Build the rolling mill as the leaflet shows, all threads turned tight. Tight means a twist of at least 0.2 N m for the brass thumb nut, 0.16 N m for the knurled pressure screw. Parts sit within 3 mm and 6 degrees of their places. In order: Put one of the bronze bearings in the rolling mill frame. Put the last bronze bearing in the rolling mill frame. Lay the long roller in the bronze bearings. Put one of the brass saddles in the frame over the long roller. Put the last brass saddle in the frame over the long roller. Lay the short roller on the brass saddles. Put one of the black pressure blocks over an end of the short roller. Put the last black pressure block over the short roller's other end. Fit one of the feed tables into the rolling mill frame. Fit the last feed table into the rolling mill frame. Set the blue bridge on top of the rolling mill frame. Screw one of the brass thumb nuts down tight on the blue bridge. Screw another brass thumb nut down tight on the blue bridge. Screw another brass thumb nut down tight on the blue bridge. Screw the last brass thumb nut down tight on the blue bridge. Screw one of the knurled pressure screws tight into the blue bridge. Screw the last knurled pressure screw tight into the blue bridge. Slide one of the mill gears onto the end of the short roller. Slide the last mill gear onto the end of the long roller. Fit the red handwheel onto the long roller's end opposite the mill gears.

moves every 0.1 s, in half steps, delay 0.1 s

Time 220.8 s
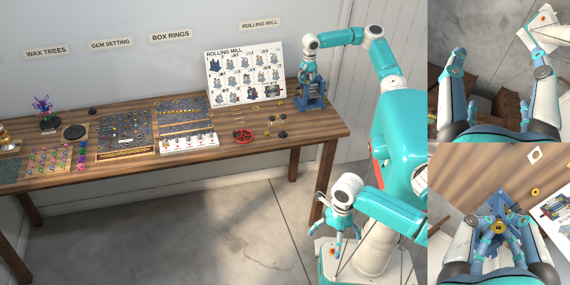C542 R604769661502600500487500599019t500484622i516500622m500516623r483500622e675716666 L580756425500600500514500599126t500573623i573500623m500427623r427500623e639707384

R502496499502608499500t500515491i478500487m500477486r523500486
R502496499502608499500t500517490i477500485m500475484r525500485
R502496499503610500500t500518489i474500483m500472482r527500483
R502496499503608500500t500519488i473500482m500471480r529500481
R502496499503608500500t500520488m500470480
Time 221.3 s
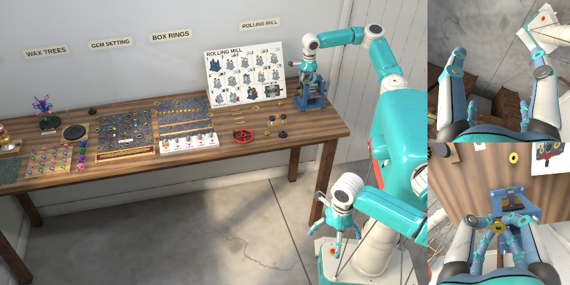C542 R604769661502600501577498563019t500484622i516500622m500516622r483500622e675715666 L580756425500600500514500599126t500573623i573500623m500427623r427500623e639707384

R502494499503610500500i472500481
R502494499503610500500
R502496499503608500500
R500494497503608500500
R500494497500610500500
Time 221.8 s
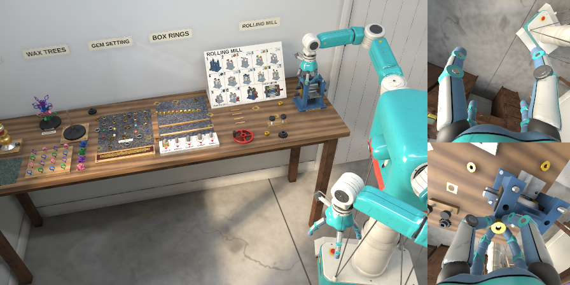C542 R604769661502600501595499468019t500484622i516500622m500516622r483500622e675715666 L580756425500600500514500599126t500573623i573500623m500427623r427500623e639707384

R500494497500610500500
R500494497503608500500
R499494498503608500500
R499494498502610499500
R499494498502608499500e499494498
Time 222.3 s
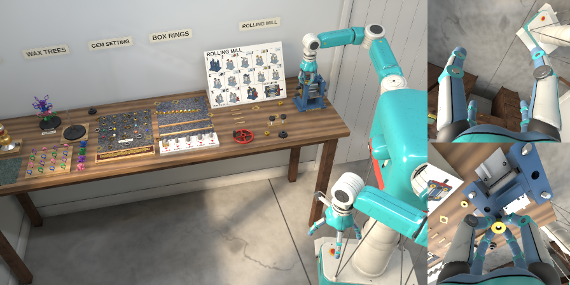C542 R604769661501600500523500403019t500484622i516500622m500516622r483500622e675716666 L580756425500600500514500599126t500573623i573500623m500427623r427500623e639707384

R499494498502608499500
R499494498503610500500i473501482m501470480r529501481
R500494500503610500500i473501482m501471480r529501481
R500494500503608500500i473501482m501471480r529501481
R500494500502602499500i473501482m501471480r529501481
